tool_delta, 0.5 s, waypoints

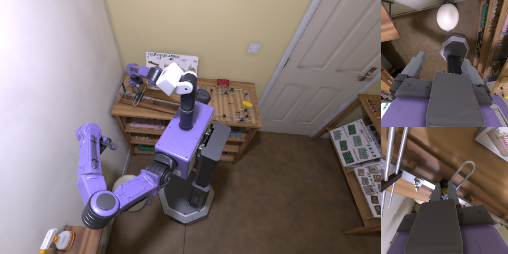R -350 1132 1088, 0 100 0, 85 0 52, 18. L -380 911 421, 0 100 0, 41 0 91, 94. Base. Camera 1233, 5 83 55, 100 -6 0

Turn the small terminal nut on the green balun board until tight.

R499504500500500556482 L500500500 B500500500
